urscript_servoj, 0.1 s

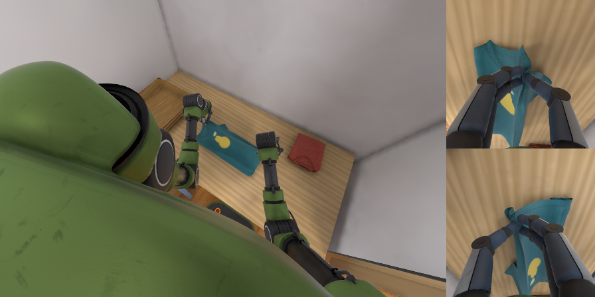R joints -38 12 97 -24 -76 -143, 508 56 101, 0 0 -100, -100 0 0, 0, tips 0 -10 145, 12 3 146, -12 3 146. L joints 31 7 103 20 -75 150, 510 435 100, -1 0 -100, 100 -1 -1, 0, tips 0 11 145, 12 -4 146, -12 -4 146. Torso joints 671. Base. Camera 86 36 857, 38 25 -89, 55 -84 0
servoj([-0.6603, 0.2023, 1.6876, -0.4209, -1.3263, -2.4932]) # right
rq_move(255) # right
set_thumb([0.000, -0.010, 0.145]) # right
set_index([0.012, 0.003, 0.146]) # right
set_middle([-0.012, 0.003, 0.146]) # right
servoj([0.5381, 0.1208, 1.7938, 0.3502, -1.3119, 2.6120]) # left
rq_move(255) # left
set_thumb([0.000, 0.011, 0.145]) # left
set_index([0.012, -0.004, 0.146]) # left
set_middle([-0.012, -0.004, 0.146]) # left
set_torso([0.671])
set_base([0.000, 0.000, 0.0000])

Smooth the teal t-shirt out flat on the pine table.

servoj([-0.6786, 0.1909, 1.7638, -0.4245, -1.3951, -2.5052]) # right
set_thumb([0.000, 0.012, 0.133]) # right
set_index([0.012, -0.014, 0.137]) # right
set_middle([-0.012, -0.015, 0.137]) # right
servoj([0.5544, 0.1085, 1.8695, 0.3535, -1.3802, 2.6205]) # left
set_thumb([0.000, -0.012, 0.133]) # left
set_index([0.012, 0.014, 0.137]) # left
set_middle([-0.012, 0.013, 0.137]) # left
set_base([0.000, 0.000, -0.0001])
